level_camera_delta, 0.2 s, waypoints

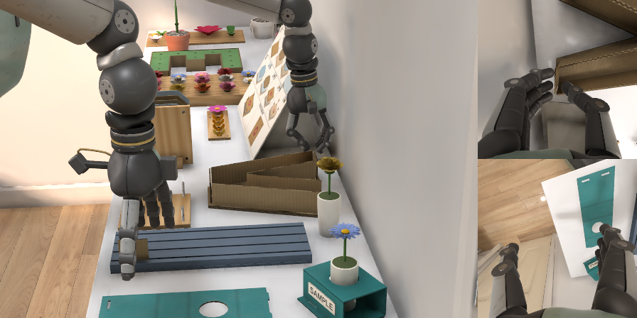R -155 545 1004, 0 100 0, 15 0 99, 126, tips 0 -75 145, 23 74 147, 0 74 147, -23 74 147. L 149 681 1701, 12 99 0, -99 12 -1, 13, tips 0 16 145, 23 -14 146, 0 -14 147, -23 -14 147. Camera 771, -1 39 92, 100 3 0

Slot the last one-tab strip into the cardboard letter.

R500501500500500500500 L473493471499513502501t500500500i500500500m500500500r500500500
